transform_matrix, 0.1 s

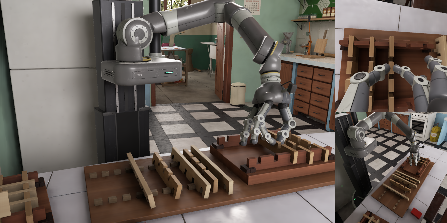R 599 214 92, 38 -20 -90, -26 -96 10, 5, tips 0 -14 174, 30 95 176, 0 14 176, -30 94 177. Base. Camera 1189 -522 415, -83 50 -26, 51 86 0
matrix: 0.886 -0.265 0.381 0.599 -0.202 -0.959 -0.198 0.214 0.418 0.099 -0.903 0.092; gripper: 0.005; thumb: 0.000 -0.014 0.174; index: 0.030 0.095 0.176; middle: 0.000 0.014 0.176; ring: -0.030 0.094 0.177
base: 0.000 0.000 0.000

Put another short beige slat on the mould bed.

matrix: 0.886 -0.265 0.382 0.600 -0.202 -0.959 -0.197 0.215 0.418 0.098 -0.903 0.086; gripper: 0.000; thumb: 0.000 0.011 0.161; middle: 0.000 -0.026 0.152
